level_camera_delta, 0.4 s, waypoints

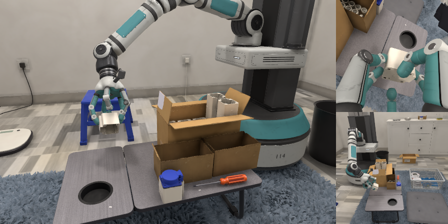R -185 290 682, 19 76 -62, -94 32 11, 52, tips 0 -26 147, 26 -9 108, 28 39 149, -16 22 108, -25 -8 147. Camera 648, 0 36 93, 100 0 0

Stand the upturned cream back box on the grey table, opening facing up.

R498580499496499490485t500503499i500500500m496493499r500500500l501501499
